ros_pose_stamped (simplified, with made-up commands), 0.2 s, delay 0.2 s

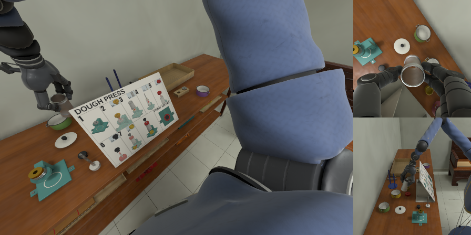R 701 164 1046, 29 18 -94, 87 -45 18, 42, tips 0 -33 176, 15 31 178, -15 31 178. Base. Camera 124 -44 1354, 58 -36 -73, -52 -85 0
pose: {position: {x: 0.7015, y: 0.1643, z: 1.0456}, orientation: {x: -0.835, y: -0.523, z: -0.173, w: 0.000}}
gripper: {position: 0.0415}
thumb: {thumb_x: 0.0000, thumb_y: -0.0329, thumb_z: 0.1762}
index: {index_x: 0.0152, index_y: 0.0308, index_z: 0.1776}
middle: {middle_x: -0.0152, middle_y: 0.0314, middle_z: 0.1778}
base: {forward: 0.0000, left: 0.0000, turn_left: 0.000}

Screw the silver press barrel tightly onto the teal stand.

pose: {position: {x: 0.6266, y: 0.2322, z: 1.0395}, orientation: {x: -0.767, y: -0.621, z: -0.160, w: 0.005}}
gripper: {position: 0.0265}
thumb: {thumb_x: 0.0000, thumb_y: -0.0179, thumb_z: 0.1722}
index: {index_x: 0.0152, index_y: 0.0189, index_z: 0.1747}
middle: {middle_x: -0.0152, middle_y: 0.0195, middle_z: 0.1748}
